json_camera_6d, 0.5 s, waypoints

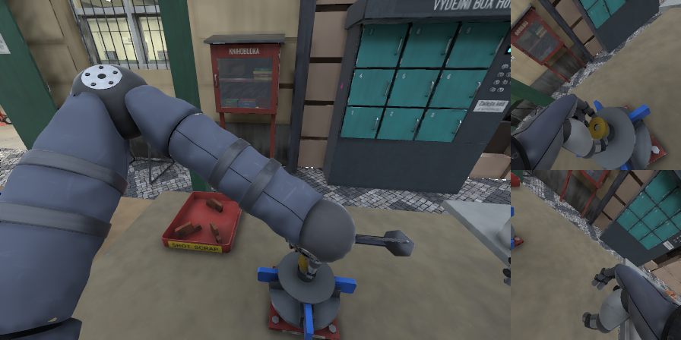R 447 206 311, 0 88 48, 18 -47 86, 52, tips 15 13 124, 24 80 126, 7 80 125, -10 40 66, -21 39 59. L 114 194 422, 0 88 48, -17 47 -86, 22, tips 16 -22 125, 15 -74 126, 6 -44 74, -10 -40 66, -21 -39 60. Base. Camera 1341, 0 -88 -48
{"right": {"position": [0.447, 0.206, 0.311], "rotation": [-0.985, -0.081, 0.156, 0.175, -0.474, 0.863], "gripper": 0.052, "thumb": [0.015, 0.013, 0.124], "index": [0.024, 0.080, 0.126], "middle": [0.007, 0.080, 0.125], "ring": [-0.010, 0.040, 0.066], "little": [-0.021, 0.039, 0.059]}, "left": {"position": [0.114, 0.194, 0.422], "rotation": [0.985, 0.080, -0.150, -0.170, 0.475, -0.863], "gripper": 0.022, "thumb": [0.016, -0.022, 0.125], "index": [0.015, -0.074, 0.126], "middle": [0.006, -0.044, 0.074], "ring": [-0.010, -0.040, 0.066], "little": [-0.021, -0.039, 0.060]}, "base": [0.000, 0.000, 0.000]}

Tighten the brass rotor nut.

{"right": {"position": [0.447, 0.206, 0.311], "rotation": [-0.984, -0.081, 0.156, 0.175, -0.474, 0.863], "gripper": 0.052, "thumb": [0.015, 0.013, 0.124], "index": [0.024, 0.080, 0.125], "middle": [0.006, 0.081, 0.125], "ring": [-0.010, 0.041, 0.066], "little": [-0.022, 0.039, 0.059]}, "left": {"position": [0.114, 0.195, 0.423], "rotation": [0.985, 0.081, -0.152, -0.172, 0.474, -0.864], "gripper": 0.005, "thumb": [0.019, -0.063, 0.108], "index": [0.022, -0.030, 0.107], "middle": [0.006, -0.044, 0.069], "ring": [-0.010, -0.040, 0.061], "little": [-0.020, -0.040, 0.054]}, "base": [0.000, 0.000, 0.000]}
